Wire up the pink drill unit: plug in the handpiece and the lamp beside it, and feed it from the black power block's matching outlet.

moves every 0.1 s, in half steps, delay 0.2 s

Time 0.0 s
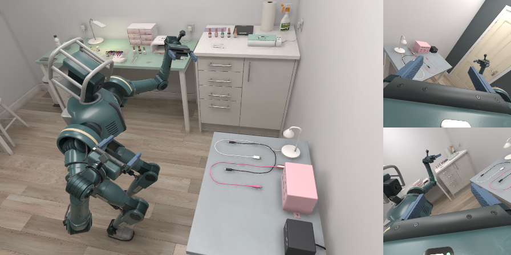C540 R430655413542514590584533456110e377715375 L483640549537507407412469463110e436706609

hold
R500494500 L500496500
R500482500e500482500 L500482500e500482500
R500466500e499466502 L500466500e500466500
R500454500e500454500 L500452500e500452500
R500446500e501446496 L500446500e504446501
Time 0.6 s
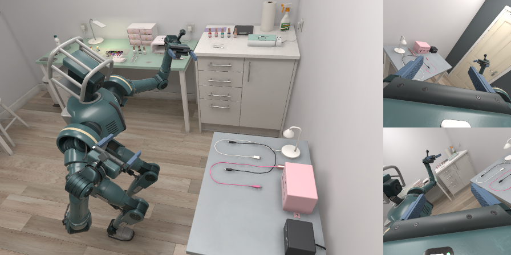C540 R430651413542513590584533456110e377711375 L483636549537507407413469463110e436702609

R500448500e501450496 L500448500e503450500
R500454500e500456500 L500454500e500456500
R500456500e500458500 L500458500e500456500
R500460500e500460500 L500460500e500460500
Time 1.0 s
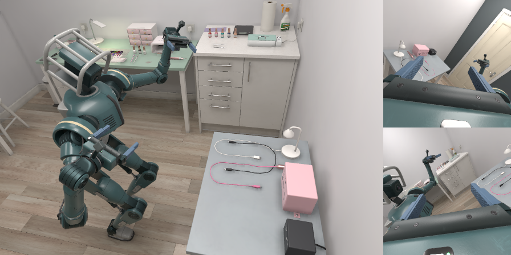C540 R430639413542514590584533456110e377701374 L483624549537507407413469463110e437692609

R500462500e500462500 L500462500e500462500
R500468500e499468504 L500468500e497468500
R500480500e500480507 L500480500e494478501
hold
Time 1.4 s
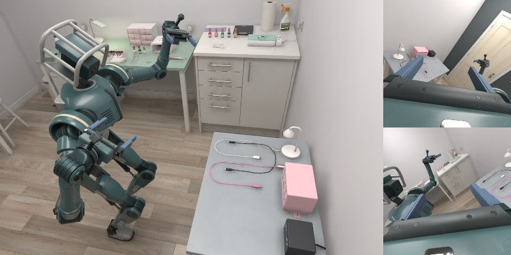C540 R430631413542514590584533456110e377693374 L483617549537507407413469463110e437684609

hold
hold
hold
hold
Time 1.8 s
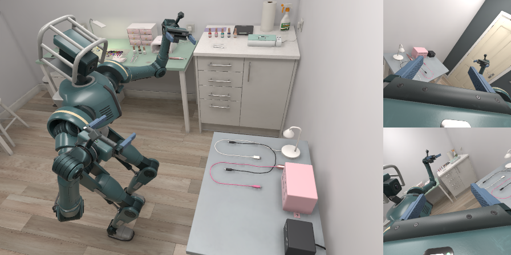C540 R430631413542513590584533456110e377692375 L483617549537507407412469463110e436683609

R500500500 B502502500
B508506499
B517511498
B526517497
B534523496
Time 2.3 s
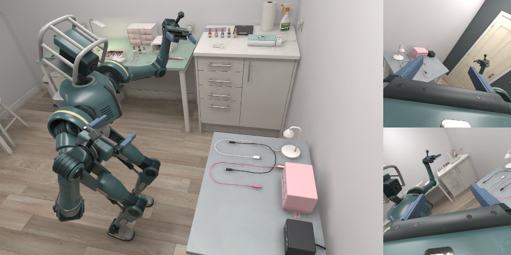C540 R432631415542513590584533456110e380692376 L486617550537507407412469463110e440683611

B540528495
B546531494
B550534494
B553536493
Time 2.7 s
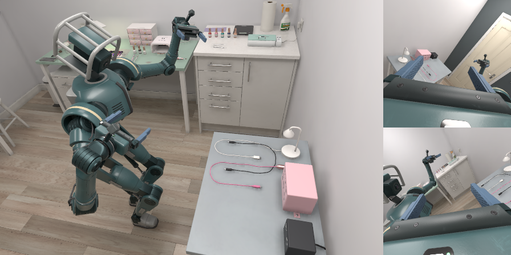C540 R449631422543513589583533455110e396692384 L505617556535507407412469464110e459683618

B555537493
B555537493
B554536493
B551535494
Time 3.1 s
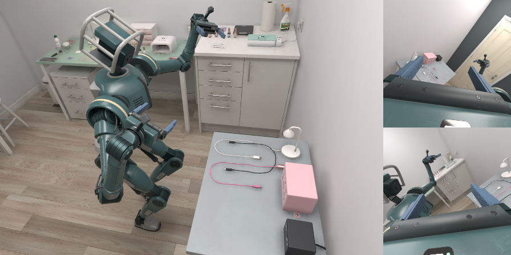C540 R472631431545514588582533453110e419692395 L531617564534507406411469466110e486683627

B547532494
B542529495
B536524495
B529519497
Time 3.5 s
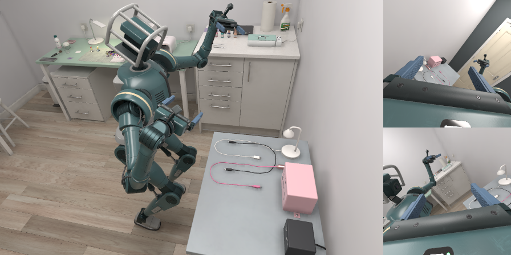C540 R491631439546514588581533452110e439692404 L552617571532507406411469467110e510683634

B521514498
B512508499
hold
hold
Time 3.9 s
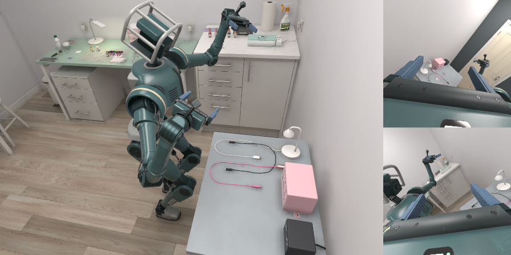C540 R504631443547514587581533451110e449692408 L565617575531507405410469468110e522683638

hold
hold
hold
hold
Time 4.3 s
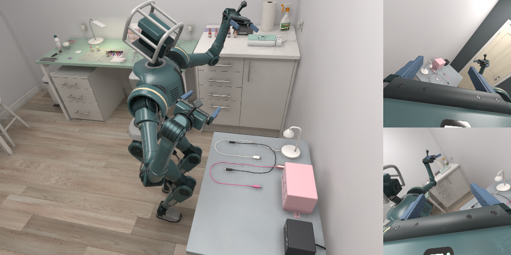C540 R503631443547514587581533451110e449692407 L565617574531507405410469468110e521683638

R511522495496508502460
R524548490492516504460
R537574487489524509460
R545588483486528509462
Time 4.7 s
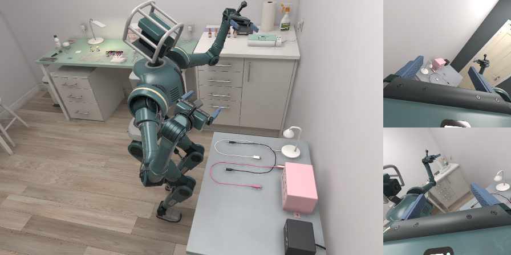C540 R505634442550516585579533448105e447694409 L565617575531507405410469468110e521683638

R550598482485532511500
R551604480482534511500
R551606478482536511500
R551604478482536511500
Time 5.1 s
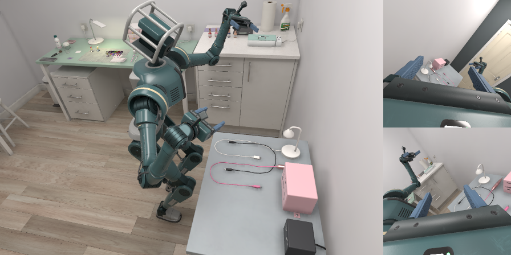C540 R515655438567529569561531427064e442704413 L565617574531507405410469468110e522683638

R551604478483536513500e475540531
R548604478482536511500
R546604477482536511500
R546604477482534511500
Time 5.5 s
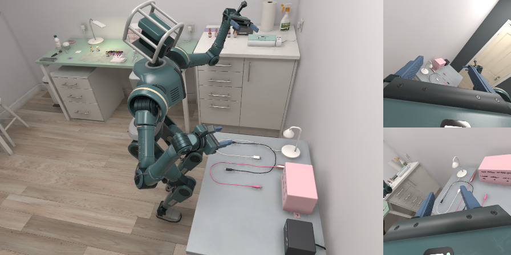C540 R526677434579542545538525411062e436712420 L565617575531507405410469468110e522683638

R548604475482534511500
R548604475482536511500e492526529
R545604476482536511500e502528531
R544602477483536510500e510530534
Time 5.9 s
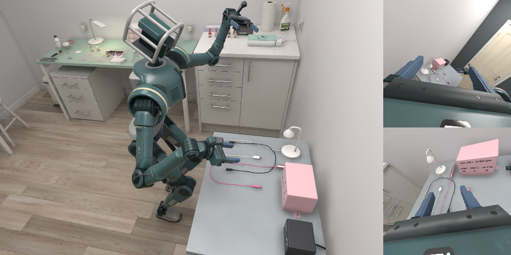C540 R536698429583552519513515402062e432717425 L565617574531507405410469468110e522683638

R541596478485534511500e517530535
R537586480486530509500
R529564484487524508500
R520544490491516506500
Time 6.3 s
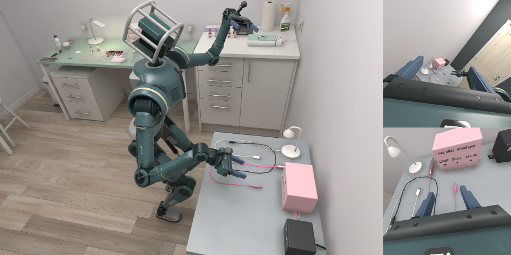C540 R544716425581558496491505401062e435723432 L565617574531507405410469468110e522683638

R509522494
hold
hold
hold
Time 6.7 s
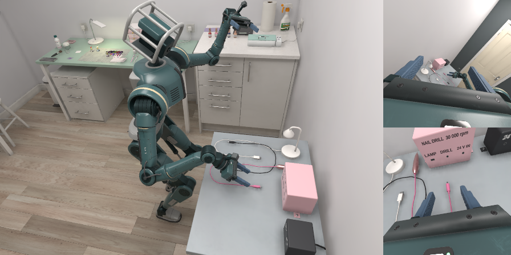C540 R547724423579560485482500402062e437725435 L565617575531507405410469468110e522683638

R508512499500502503466
R520524497501502508500
R527534497502500511500
R527534497502500511500
R525536496502500511500
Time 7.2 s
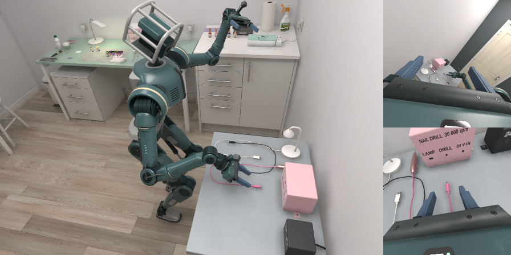C540 R551728423576564485481500402043e441725435 L565617575531507405410469468110e522683638

R526532494503502510500
R522530496501502508500
R518524499501500508500
hold
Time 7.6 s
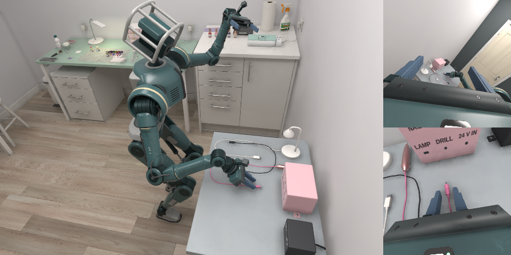C540 R556735422571569486480500402028e448725435 L565617574531507405410469468110e522683638

hold
R503506500500500500472
hold
hold
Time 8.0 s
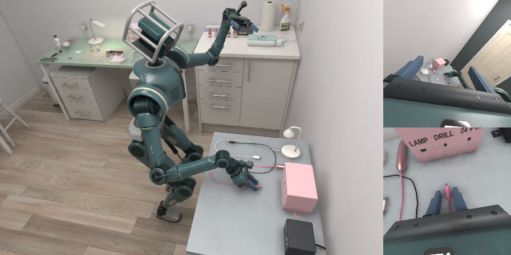C540 R557736422569571486481500402028e449724435 L565617575531507405410469468110e522683638

hold
hold
hold
hold
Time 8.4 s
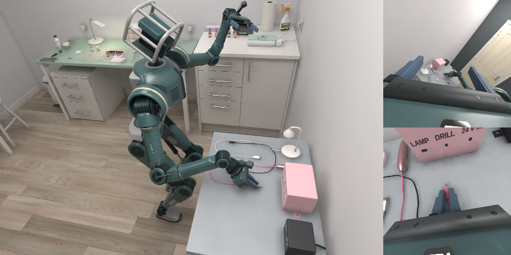C540 R557736422570571487481500402011e450724435 L565617575531507405410469468110e522683638

hold
R501486496
R505468494
R519448487500504500500
R532446479500506500500
R548468471
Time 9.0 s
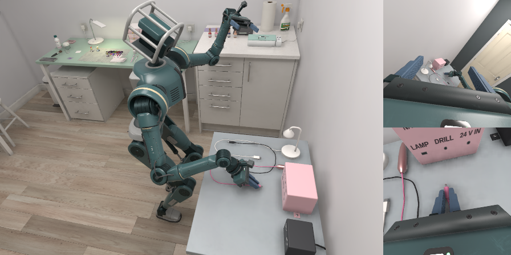C540 R558732421569571486480500402011e453722434 L565617574531507405410469468110e522683638

R556494471498504499500
R550506479
R535504489
R518502496
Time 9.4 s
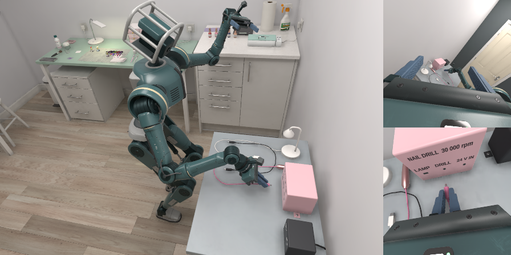C540 R568727416569571483477500403011e464718433 L565617574531507405410469468110e522683638

hold
hold
hold
hold
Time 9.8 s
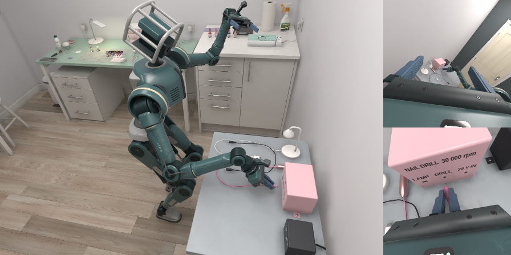C540 R571727415569570483477499403011e465718433 L565617575531507405410469468110e522683638

hold
hold
R498500499
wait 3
R507502497
R515502496
R520500497
R521500495
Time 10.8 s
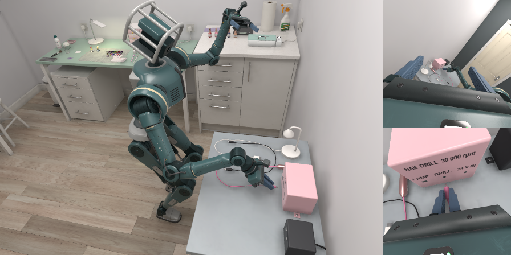C540 R572727414569571483477499403011e466717433 L565617575531507405410469468110e522683638

R518500496
R515500496
R514498498
R514498498
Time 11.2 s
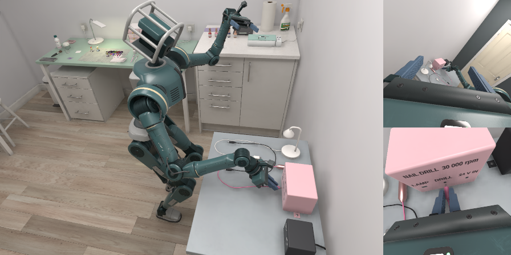C540 R576727413569570483477500403011e470716433 L565617574531507405410469468110e522683638

R515498496
R516498495
R517498493e509488491
R517496493e507486487
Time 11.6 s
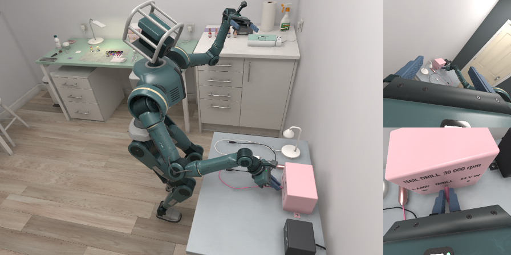C540 R578727413568571484477500403011e472715434 L564617575531507405410469468110e521683638

Re504490491
hold
hold
hold
